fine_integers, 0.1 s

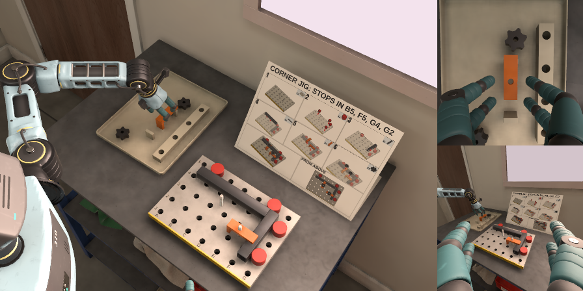R 439 -128 321, 31 94 -15, 95 -32 -2, 112, tips 19 -66 131, 19 66 131, -19 66 131, -19 -66 131. L 359 567 79, 22 22 -95, 71 -70 0, 43, tips 18 30 131, 19 -30 131, -19 -30 131, -19 29 131. Base. Camera 382 -401 1192, 10 58 -81, 99 -16 0
43890,-12825,32087,-15743,-11105,-13378,11170,1858,-6584,13116,1857,6568,13122,-1857,6569,13122,-1857,-6568,13122,35927,56709,7865,-27603,-11529,-4353,4330,1823,2996,13095,1857,-2954,13086,-1857,-2955,13106,-1857,2922,13064,0,0,0

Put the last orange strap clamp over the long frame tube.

43873,-12814,32094,-15732,-11105,-13390,11170,1858,-6583,13117,1857,6567,13123,-1857,6567,13123,-1857,-6567,13123,36011,56677,6155,-27605,-11528,-4347,4328,1823,3000,13092,1857,-2931,13086,-1857,-2968,13099,-1857,3006,13056,0,-2,0
